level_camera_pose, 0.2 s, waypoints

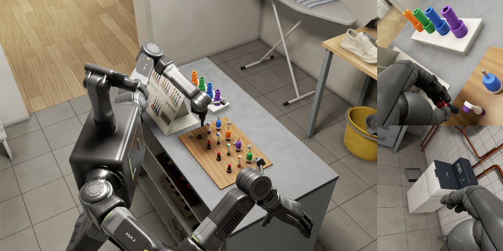R 249 1009 659, 0 100 0, 99 0 -11, 96, tips 15 -12 123, 21 106 124, 4 106 125, -13 107 122, -28 104 102. L 32 1298 1448, 0 100 0, 7 0 -100, 5, tips 15 -37 124, 23 -55 126, 6 -59 125, -10 -40 59, -21 -40 54. Base. Camera 1398, -2 68 73, 100 3 0
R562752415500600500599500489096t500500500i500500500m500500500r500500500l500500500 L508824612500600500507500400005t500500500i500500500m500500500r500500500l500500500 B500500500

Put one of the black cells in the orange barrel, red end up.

L512820624500600500506500400000t501488496i499506498m500507497r500499498l500499499
